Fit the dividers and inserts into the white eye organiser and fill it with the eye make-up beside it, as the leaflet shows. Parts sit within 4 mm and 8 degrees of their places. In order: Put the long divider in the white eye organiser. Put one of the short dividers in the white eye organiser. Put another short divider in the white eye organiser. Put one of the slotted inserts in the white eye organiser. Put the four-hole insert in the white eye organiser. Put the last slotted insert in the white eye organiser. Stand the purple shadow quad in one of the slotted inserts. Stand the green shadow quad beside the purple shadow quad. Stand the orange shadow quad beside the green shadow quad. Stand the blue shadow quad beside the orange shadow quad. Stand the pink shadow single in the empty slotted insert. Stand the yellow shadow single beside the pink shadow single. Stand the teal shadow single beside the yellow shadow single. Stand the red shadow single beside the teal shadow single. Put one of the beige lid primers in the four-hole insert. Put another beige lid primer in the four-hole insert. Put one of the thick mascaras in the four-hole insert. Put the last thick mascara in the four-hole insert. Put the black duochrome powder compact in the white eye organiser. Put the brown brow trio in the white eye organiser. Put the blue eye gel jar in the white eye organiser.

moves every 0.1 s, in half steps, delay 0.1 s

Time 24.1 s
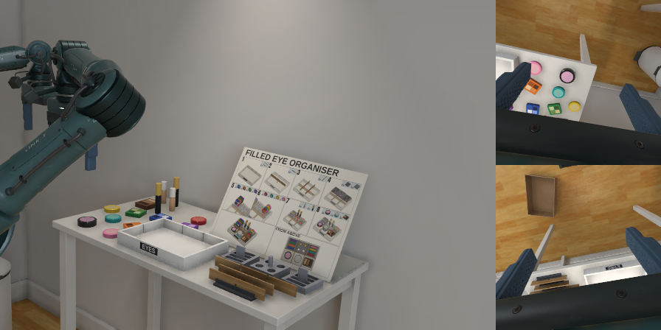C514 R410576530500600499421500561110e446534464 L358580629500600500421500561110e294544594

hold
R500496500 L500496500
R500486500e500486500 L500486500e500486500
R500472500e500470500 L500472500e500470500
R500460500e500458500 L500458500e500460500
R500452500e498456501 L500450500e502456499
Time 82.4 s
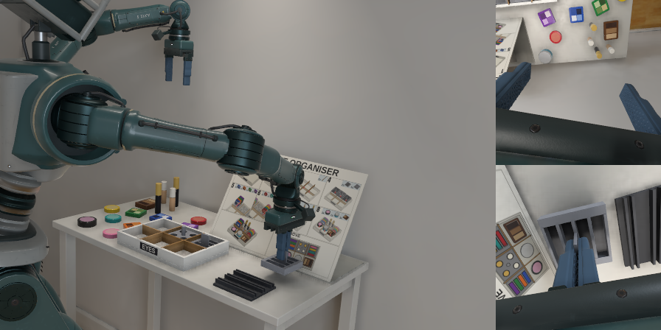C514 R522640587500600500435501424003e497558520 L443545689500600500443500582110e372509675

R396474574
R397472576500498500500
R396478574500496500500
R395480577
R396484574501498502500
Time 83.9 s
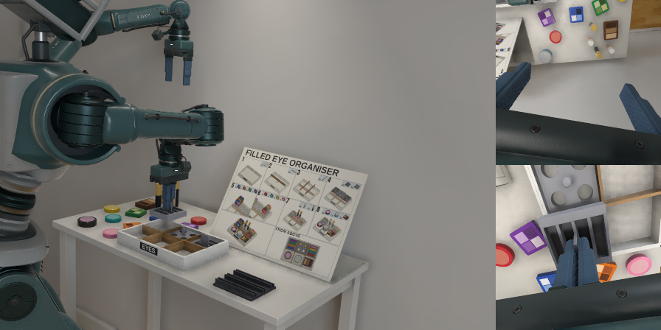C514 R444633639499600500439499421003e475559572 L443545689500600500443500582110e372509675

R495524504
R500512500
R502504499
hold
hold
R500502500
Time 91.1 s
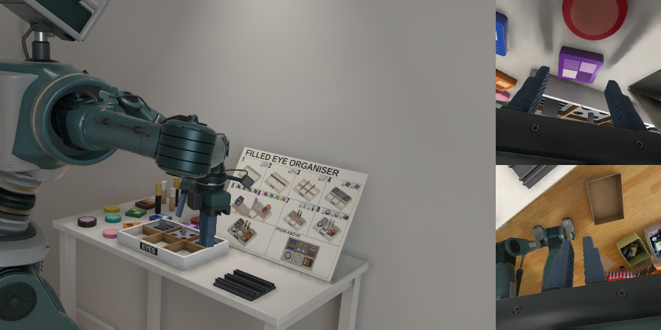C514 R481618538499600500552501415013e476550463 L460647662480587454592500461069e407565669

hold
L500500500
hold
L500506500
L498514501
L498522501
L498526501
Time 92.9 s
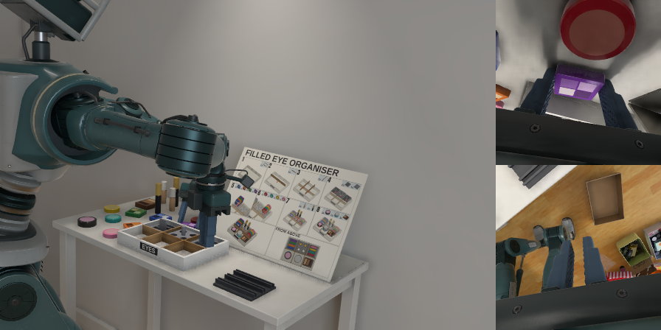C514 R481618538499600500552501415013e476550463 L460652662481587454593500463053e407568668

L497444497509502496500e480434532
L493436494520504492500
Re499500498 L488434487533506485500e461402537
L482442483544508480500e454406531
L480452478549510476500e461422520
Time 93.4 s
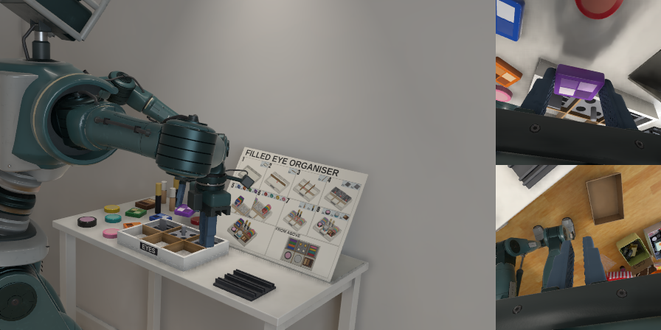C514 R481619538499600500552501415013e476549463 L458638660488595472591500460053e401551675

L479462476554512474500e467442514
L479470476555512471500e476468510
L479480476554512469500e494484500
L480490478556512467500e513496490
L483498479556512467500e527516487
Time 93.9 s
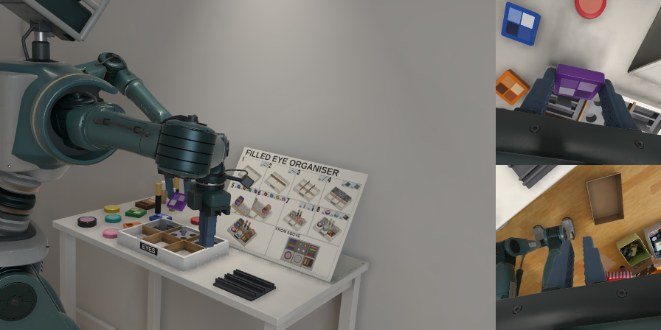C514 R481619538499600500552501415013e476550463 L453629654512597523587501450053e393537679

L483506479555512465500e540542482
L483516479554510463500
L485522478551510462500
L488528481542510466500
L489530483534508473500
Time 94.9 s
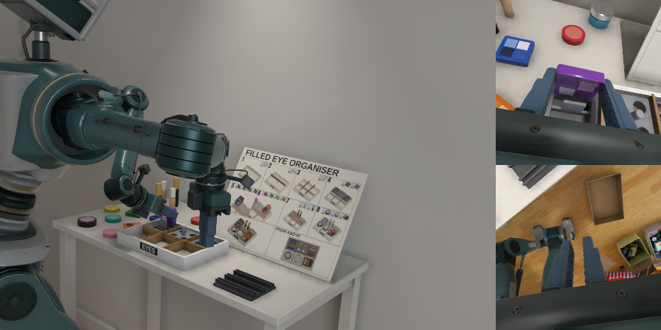C514 R481618538499600500552501415013e476549463 L447638646553550569579501439053e413560664

hold
L503502501
L505504502501498497500
L506504504
L504504505
L503506503e503500497
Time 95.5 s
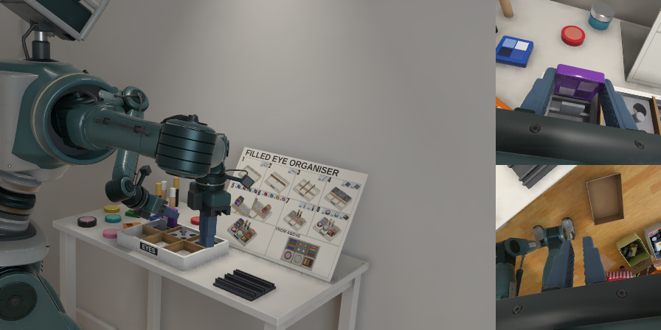C514 R481619537499600500552501415013e476549463 L448638647553549569579500439053e413561664

L501510502e504504494
L500510500e505506491
L500512500e502508495
L500516500
L500500500498500501500
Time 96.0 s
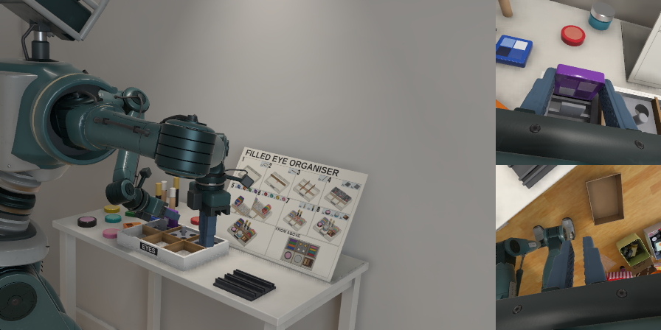C514 R481618537499600500552501415013e476549463 L448640647553547570580500439053e414561663

hold
hold
hold
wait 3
L497500499501500502500
hold
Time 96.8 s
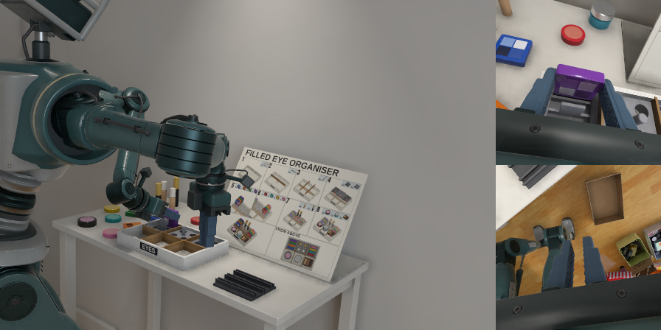C514 R481618538499600500552501415013e476549463 L448640647553549570580500439053e413561663

L497502499
hold
L500502500
L502502499
hold
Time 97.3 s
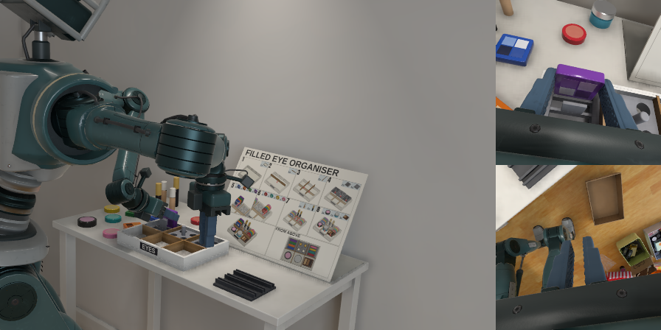C514 R481618538499600500552501415013e476549463 L448640647553549570580501439053e414562663

L501500502
L499500503
L498502501
L499506498
L500508500
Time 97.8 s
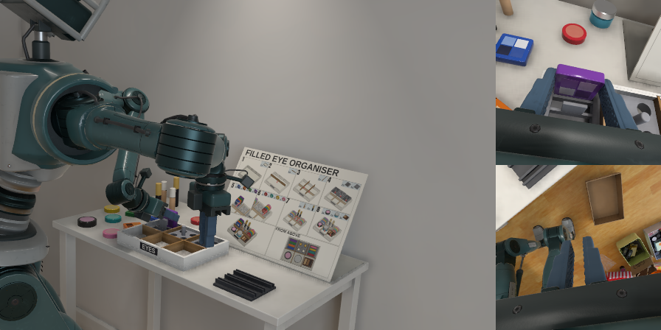C514 R481618538499600500552501415013e476549463 L448640647553549570580501439053e413562663

L500508500
L502510499
L502510499
L500508500498502501500
hold
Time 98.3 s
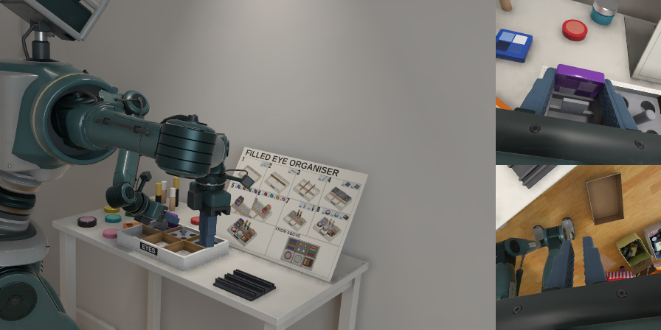C514 R481618538499600500552501415013e476549463 L448643647553549570579501439053e413564663

hold
L499504498500500500510
L499504498500500500505
L500500500
hold
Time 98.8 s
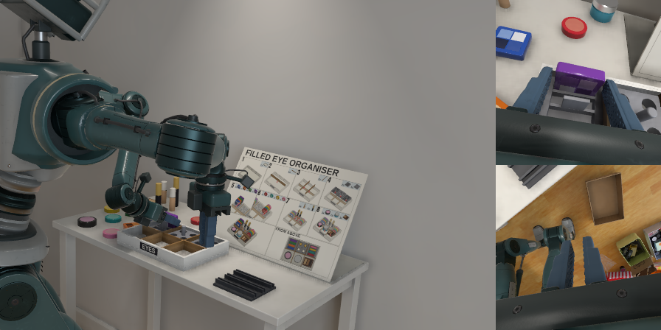C514 R481619537499600500552501415013e476549463 L448644647553549569579500439063e413564663

hold
hold
hold
L500492500
L500480500
L500464500
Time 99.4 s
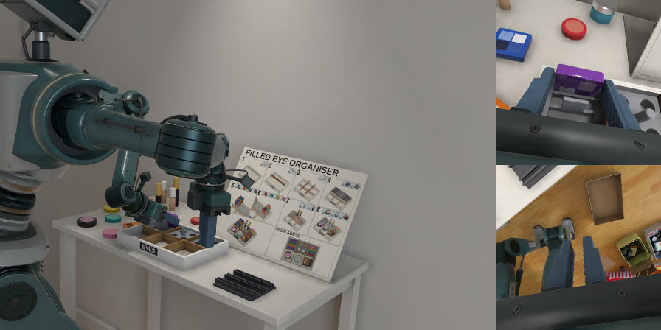C514 R481618538499600500552501415013e476549463 L448642647553549569579500439058e413564663

L499448503e496458512
L493444509495498504500e489444520
L486450519489494509511
L472474537480490515500e440452559
L459500553470486521500e401476581
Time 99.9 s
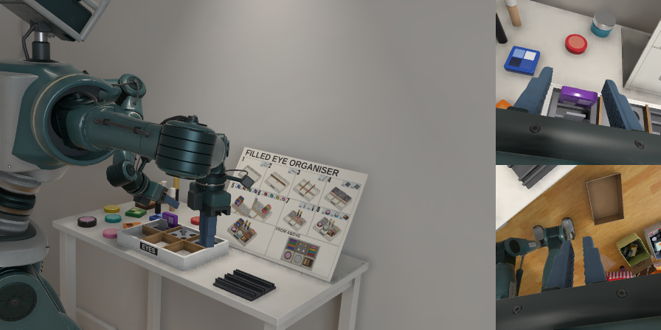C514 R481619537499600500552501415013e476550463 L444630651547558566581500442069e406550671

L449524566461484527500e366500589
L439538574454482530500e342510579
L437546578451480528500e339520561
L437544578450480527500e354516538
L437544579448480526500e370514520
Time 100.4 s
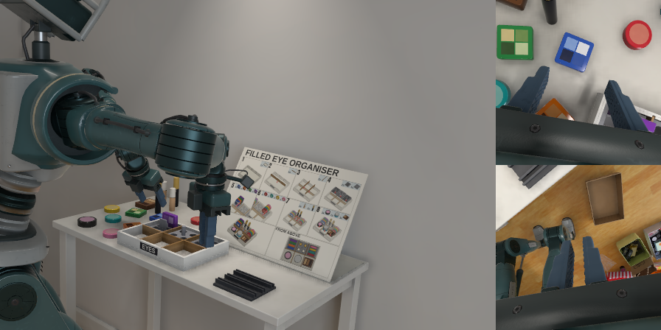C514 R481619537499600500552501415013e476550463 L430638668522587544589500455069e375551687

L438542577449480523500e395514508
L444538570454482521500
L452532558461486516500
L468522539472490511500
L479512524483494507500
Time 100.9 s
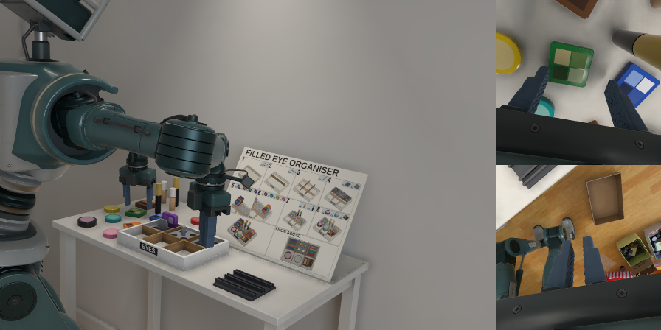C514 R481618538499600500552501415013e476549463 L414649687501600504596501471069e350555689

L491504510493498503500
L497502503
hold
L500500500501500502500
hold
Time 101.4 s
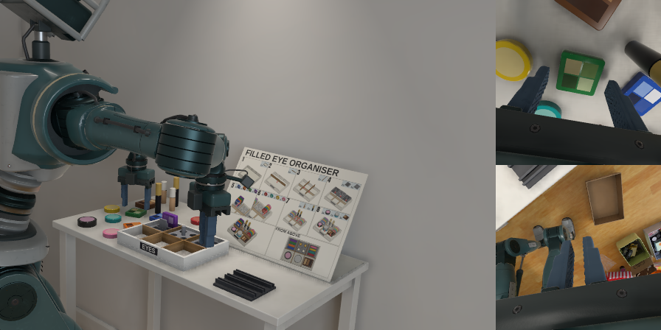C514 R481618538499600500552501415013e476549463 L413649688499600501596501472069e350555689

hold
L502506499
L502514499
L500522500
L499526498
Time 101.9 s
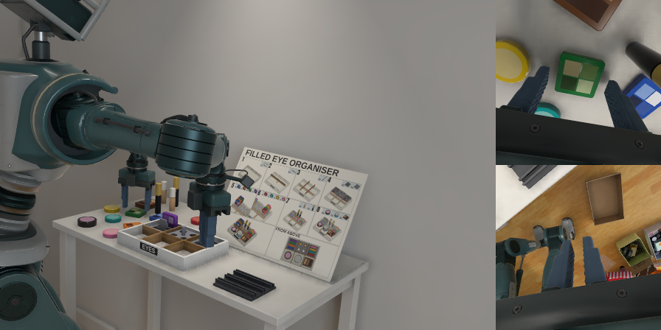C514 R481618538499600500552501415013e476549463 L413652688499600501596502472069e351556689

L500524500499500498500
L500516500499500498479
hold
L500502500
hold
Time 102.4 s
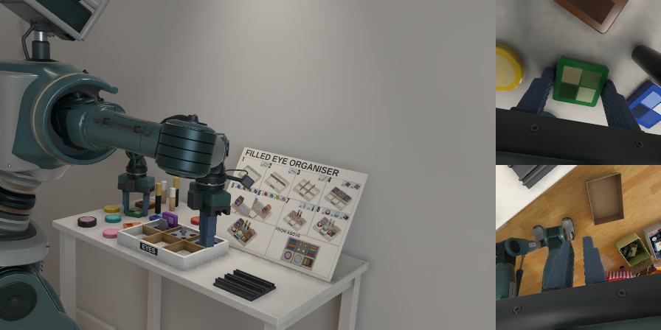C514 R481618537499600500552501415013e476549463 L413655688499600500596501472053e352557689

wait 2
L500500500
L500494500
L497484499500498500500
L492476497500490500500
L483472494500480500500
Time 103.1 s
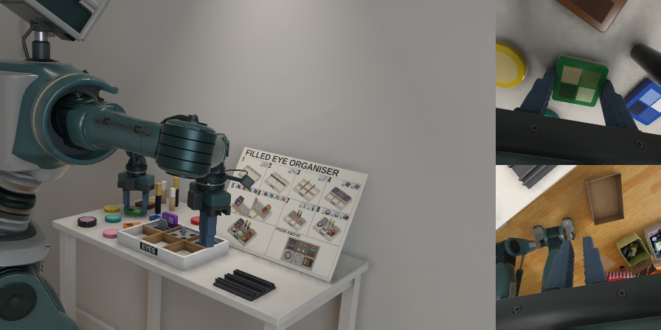C514 R481619538499600500552501415013e476549463 L412653687499600500597501475053e350556689

L468476491500466500500
L459480489500454500500
L451488485500446500500e452488494
L446496485501442502500e453494491
L446498483498440501500e450500488
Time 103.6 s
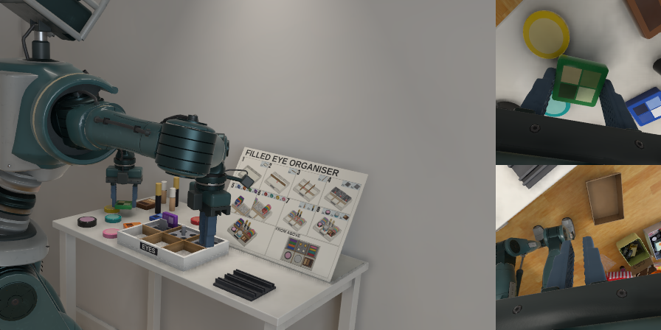C514 R481618538499600500552501415013e476549463 L403648684500600501599500512053e340554688

L446498483498438501500
L446496483500438500500
L444498484501440502500
L451506485500446500500
L459516489500454500500
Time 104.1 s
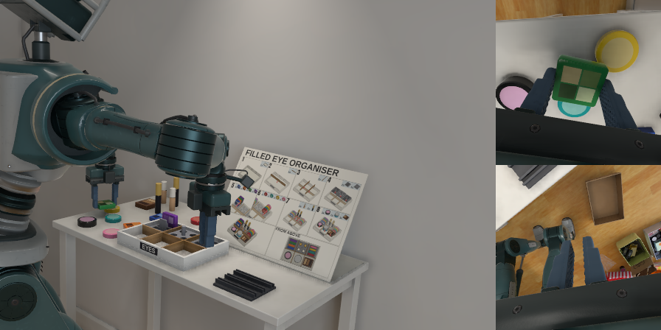C514 R481618537499600500552501415013e476550463 L387648679499600501575500567053e323554682

L470526491500466500500
L481532495500478500500
L490528497500490500500
L497518499
L500510500
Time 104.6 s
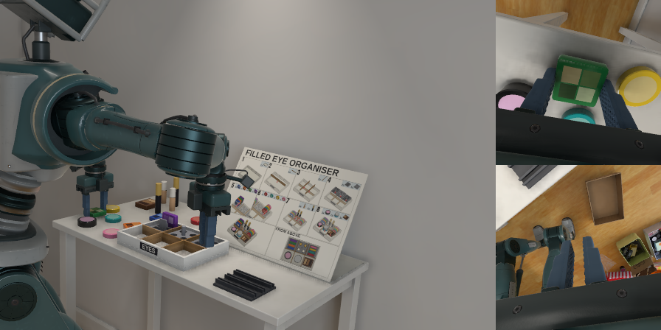C514 R481618538499600500552501415013e476550463 L382655678499600501561500579053e322555682

L500506500500500500510
L500504500500500500509
hold
hold
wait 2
L499492498
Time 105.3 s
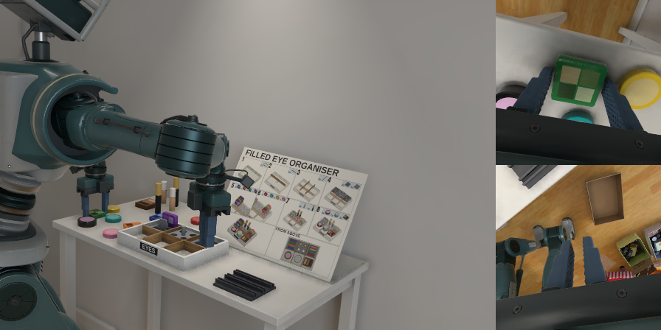C514 R481619537499600500552501415013e476550463 L382656678499600501561500579062e323556682

L499482498498502501500
L500472500497508497500
L503470501493518494500
L503474503488532492500
L503482503485544489500
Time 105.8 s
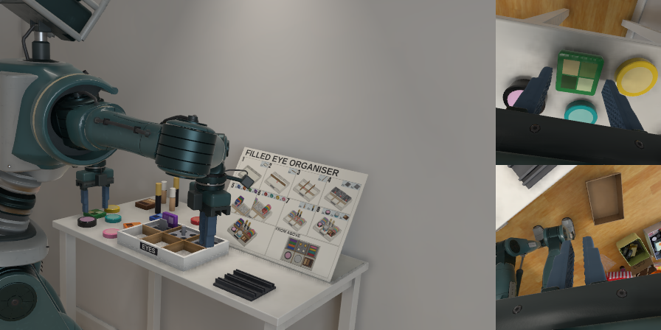C514 R481618537499600500552501415013e476550463 L383649678502600495571502570062e318554680

L502490504481552486500
L501496502478556487500
L501498502477558490500
L503498501475560491500
L503500501474560493500
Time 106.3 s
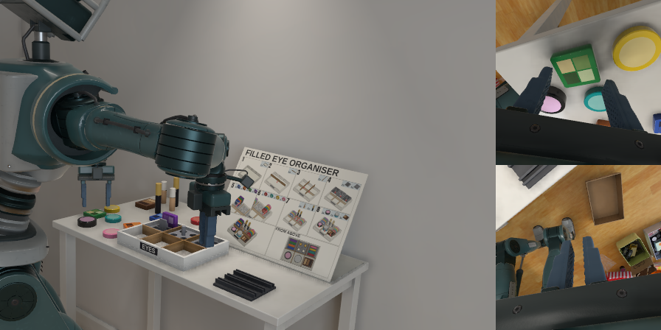C514 R481618538499600500552501415013e476550463 L383648679505596472597503526062e319554680

L501500502475560497500
L501500502474558500500
L501500502473558502500
L501500502474558506500
L501500502475558508500
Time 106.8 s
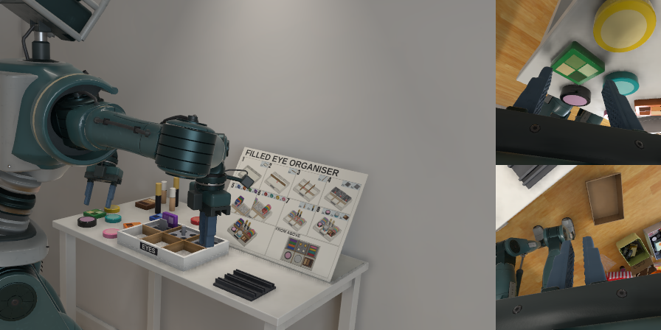C514 R481618538499600500552501415013e476550463 L383647679487587453597502477062e330556685

L501500502478554509500e575510515
L501500502481546508500
L501498502487532505500
L500500500493518505500
L500500500499508503500
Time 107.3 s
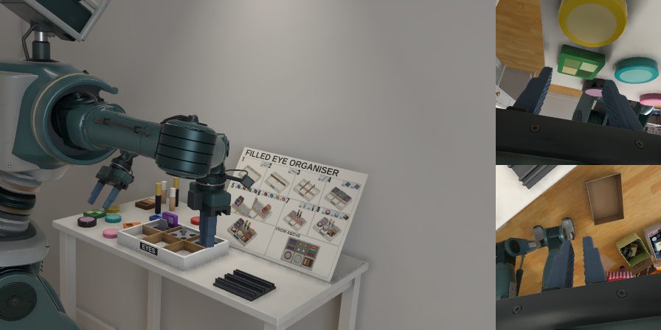C514 R481618538499600500552501415013e476550463 L384647679461577449580501440062e348560689

hold
hold
L499506503500500500500
L499514503
L498522501
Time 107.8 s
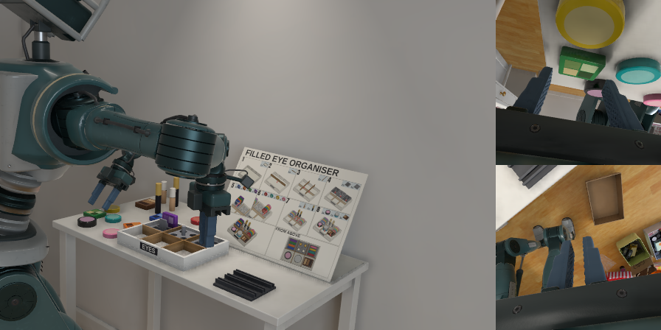C514 R481618537499600500552501415013e476550463 L383648680460576449579501439062e349560689

L497528499500502500500
L500524500
L500516500499500498486
L500508500
L500502500500500500500
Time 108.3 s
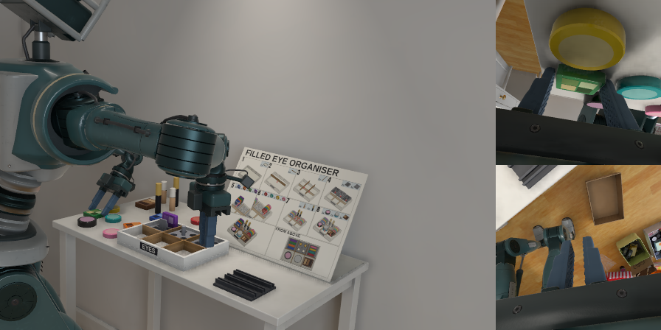C514 R481618538499600500552501415013e476550463 L383653680460576449579500438054e351563689

L500502500
L500500500
L500492500
L502482499502500499500
L514468492508500493500
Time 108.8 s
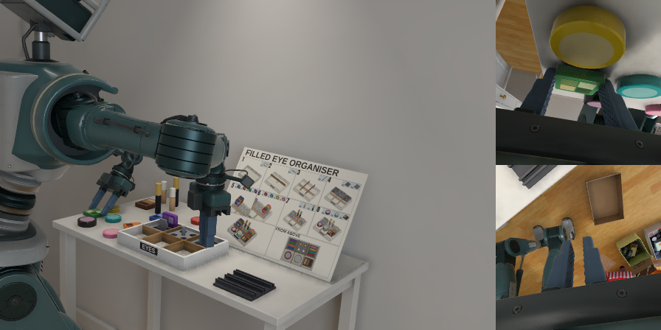C514 R481619538499600500552501415013e476550463 L383652680460577450579501438053e351562689

L527460482516500487500
L546458469528500478500
L561460460535500470500
L576462452541500464500
L583466449547500461500
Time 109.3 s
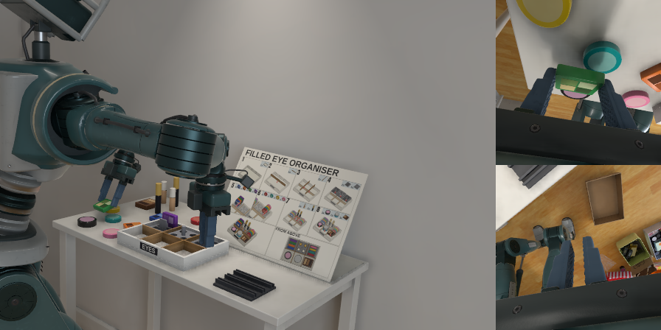C514 R481618537499600500552501415013e476550463 L397641671479594475578501438053e342555688

L584470446549498461500e521484504
L584470446548498459500e545488505
L584470446548500459500
L586470446548500459500
L585470448548500459500
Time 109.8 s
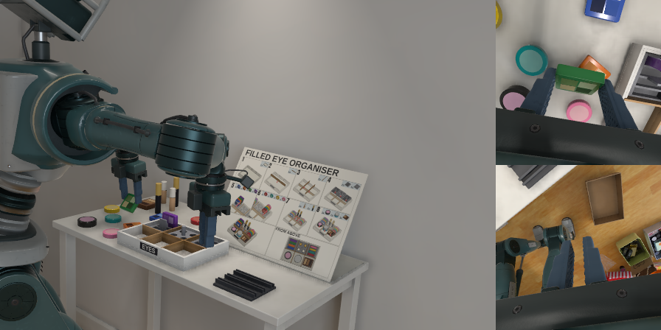C514 R481619537499600500552501415013e476550463 L418634659511598516579501438053e352553690

L587470449550500458500
L582474452546498460500e646532460
L578480453544498460500e643536444
L562494462535500470500e611536444
L543506472524500479500e582524447
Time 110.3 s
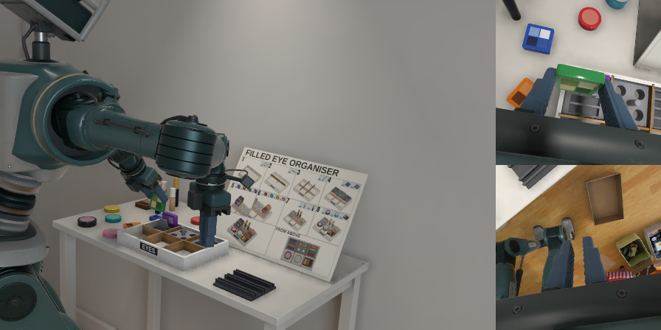C514 R481618537499600500552501415013e476550463 L441628645543570557579501439053e393562680

L522514485514500488500e550508469
L509514494e527500481
L502510499
L500504500500500500500
hold
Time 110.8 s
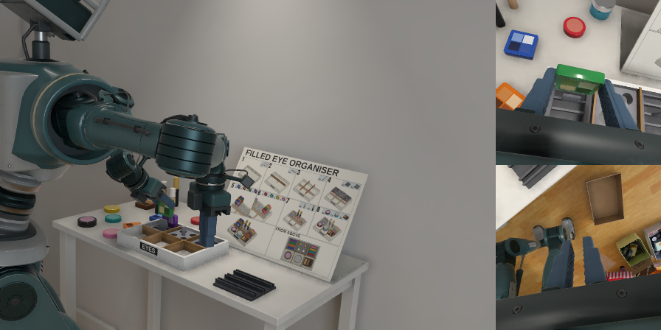C514 R481618538499600500552501415013e476549463 L444630643547564561579500439053e400563675

L500500500
hold
L500502500
L500506500
L500510500
L500510500500498500500
L500510500
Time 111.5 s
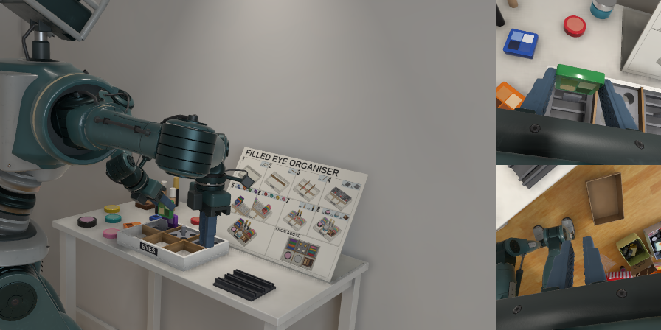C514 R481618538499600500552501415013e476549463 L444632643547564561579500439053e400565674

L500510500
L500512500
L500512500
L500510500
L498510501
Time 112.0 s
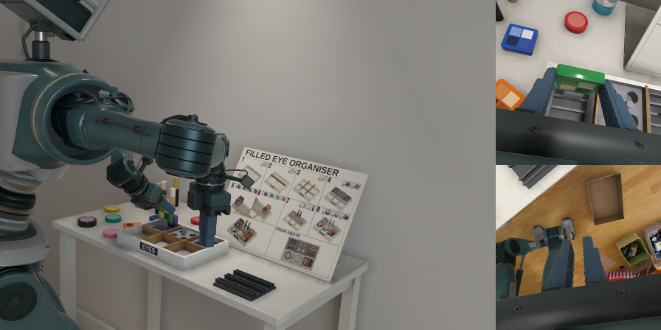C514 R481618538499600500552501415013e476549463 L444634643546564562580500440053e400566674

L498510501
L500512500
L500510500
L500510500
L500510500
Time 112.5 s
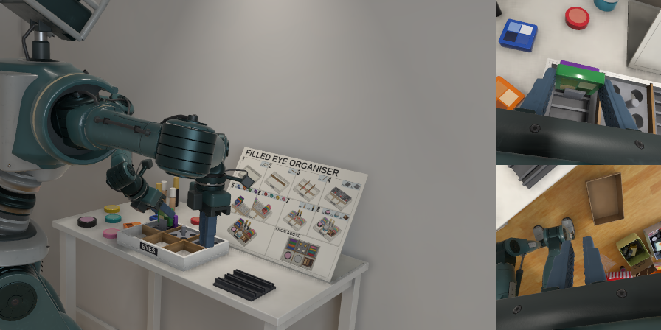C514 R481618538499600500552501415013e476549463 L444637643546564562580500440053e400568673

L500510500
L500510500
L500512500
L500512500
L500510500
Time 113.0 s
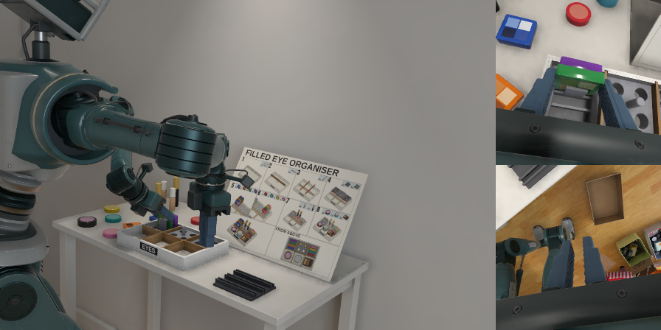C514 R481618538499600500552501415013e476549463 L444640644546564562580500440053e400570673

L500510500
L500510500
L500510500e507500495
L500510500
hold
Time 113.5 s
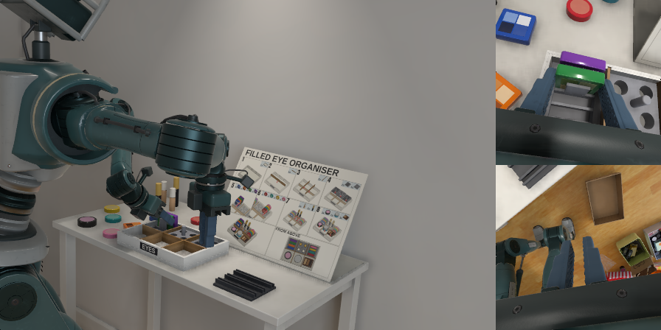C514 R481619538499600500552501415013e476550463 L444643644546563562580500440053e401571672

hold
L500504500500500500510
L500504500500500500505
hold
hold
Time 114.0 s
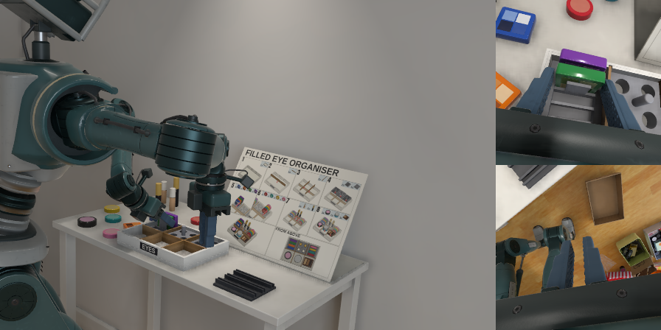C514 R481619538499600500552501415013e476550463 L444644644547563562580501440058e401571672

hold
hold
L500490500
L500476500
L499458503498500501500
L496444502497502503500
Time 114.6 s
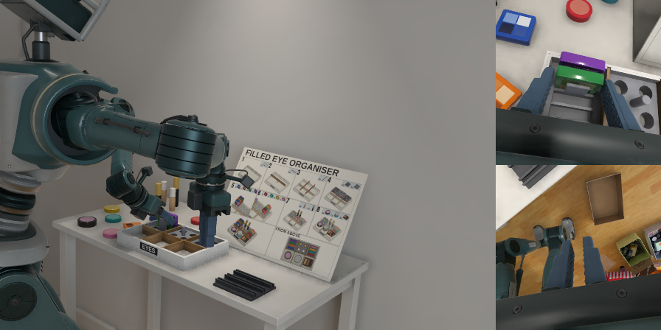C514 R481618538499600500552501415013e476550463 L444640644546563562580501440058e400569673

L487446505491508510500
L474462511482514518511
L460486518473520528500e420440552
L449508523466526538500e400438551
L443526523463530543500e394450543
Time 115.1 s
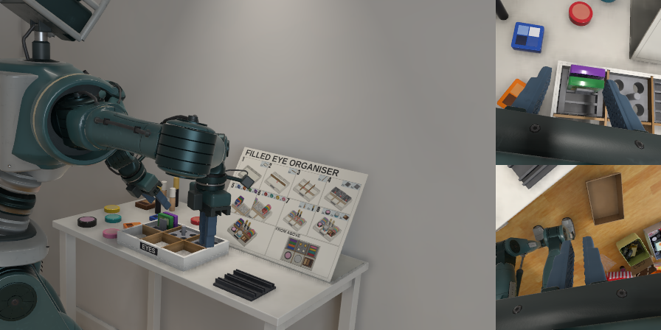C514 R481618538499600500552501415013e476549463 L438631646541580545572502430069e384554684

L440534522462530546500e397472533
L443542523465530547500e418494521
L449546523469528545500e444508512
L456548518476524538500e472516505
L465546514483518528500e490518502
